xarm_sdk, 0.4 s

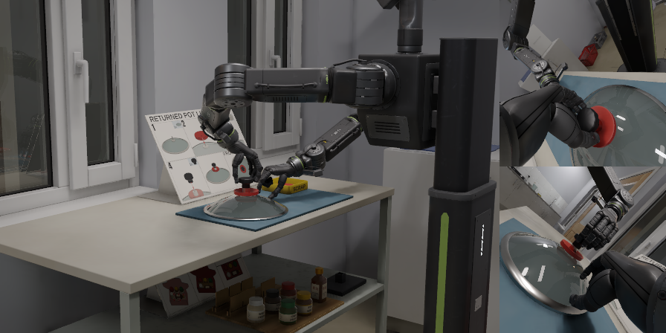R 477 48 43, 25 47 -85, 40 75 53, 18, tips 13 18 104, 13 62 105, 5 36 62, -8 34 55, -18 32 50. L 475 143 102, 0 1 -100, 51 86 1, 46, tips 14 -10 104, 18 -68 105, 3 -69 105, -10 -63 102, -23 -67 92. Base. Camera -732 1701 494, 60 -78 -18, -79 -61 0
right.set_servo_cartesian([476.9, 47.9, 42.9, 148.0, -0.1, 152.1])
right.set_gripper_position(195)
right.move_thumb(12.6, 17.9, 104.2)
right.move_index(12.8, 61.8, 105.2)
right.move_middle(5.5, 36.2, 62.2)
right.move_ring(-8.2, 33.7, 55.3)
right.move_little(-17.6, 32.4, 50.0)
left.set_servo_cartesian([474.7, 142.6, 102.2, 179.3, -0.1, 149.5])
left.set_gripper_position(487)
left.move_thumb(14.1, -9.5, 104.5)
left.move_index(18.3, -68.0, 105.3)
left.move_middle(3.3, -68.5, 105.3)
left.move_ring(-9.9, -62.9, 101.8)
left.move_little(-23.4, -67.0, 92.2)
base.move(0.0, 0.0, 0.0)

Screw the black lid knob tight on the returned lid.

right.set_servo_cartesian([476.6, 49.1, 42.1, 147.8, -0.1, 152.1])
right.set_gripper_position(204)
right.move_thumb(13.5, 17.5, 104.9)
right.move_middle(5.4, 36.4, 61.6)
right.move_ring(-8.2, 33.8, 55.3)
right.move_little(-17.4, 32.3, 50.1)
left.set_servo_cartesian([474.5, 142.6, 102.7, 179.9, 0.0, 200.3])
left.set_gripper_position(510)
left.move_thumb(12.6, -8.6, 104.5)
left.move_index(17.3, -69.8, 105.3)
left.move_middle(3.3, -70.0, 105.3)
left.move_ring(-9.9, -69.6, 102.2)
left.move_little(-23.3, -72.0, 92.1)
base.move(-0.1, 0.2, 0.0)
